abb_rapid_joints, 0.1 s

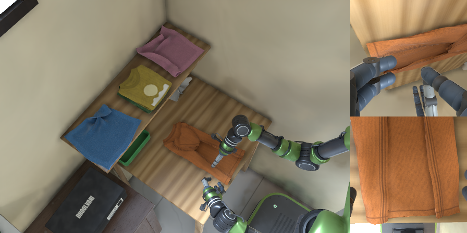R joints -18 11 108 36 -97 112, 523 -16 891, 18 0 -98, 7 -100 1, 126, tips 0 -74 146, 12 74 147, -12 73 146. L joints 11 -18 126 -131 54 -12, 470 133 906, 30 -61 -73, 93 1 38, 30, tips 0 24 146, 12 -23 146, -12 -23 147. Torso joints 598. Base. Camera 303 552 2493, 29 -34 -90, -81 -58 -4
T_ROB_R: MoveAbsJ [-18.3,11.1,107.8,35.7,-96.5,111.7], vmax, fine, tool0;
T_ROB_R: g_MoveTo 126.1;
T_ROB_R: Set_thumb [0.0,-74.0,145.6];
T_ROB_R: Set_index [11.5,73.8,146.5];
T_ROB_R: Set_middle [-11.5,73.1,146.4];
T_ROB_L: MoveAbsJ [10.6,-17.5,125.8,-131.1,53.8,-12.1], vmax, fine, tool0;
T_ROB_L: g_MoveTo 29.7;
T_ROB_L: Set_thumb [0.0,24.0,145.5];
T_ROB_L: Set_index [11.5,-22.7,146.3];
T_ROB_L: Set_middle [-11.5,-23.0,146.7];
Set_torso [598.4];
Set_base [0.0,0.0,0.0];

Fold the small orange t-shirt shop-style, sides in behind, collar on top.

T_ROB_R: MoveAbsJ [-17.8,10.4,105.1,37.4,-97.2,112.6], vmax, fine, tool0;
T_ROB_R: Set_thumb [0.0,-74.7,145.6];
T_ROB_R: Set_index [11.5,74.4,146.7];
T_ROB_R: Set_middle [-11.5,73.6,146.5];
T_ROB_L: g_MoveTo 30.0;
T_ROB_L: Set_thumb [0.0,23.9,145.6];
T_ROB_L: Set_index [11.5,-22.6,146.4];
T_ROB_L: Set_middle [-11.5,-23.1,146.6];
Set_base [0.1,-0.1,0.0];
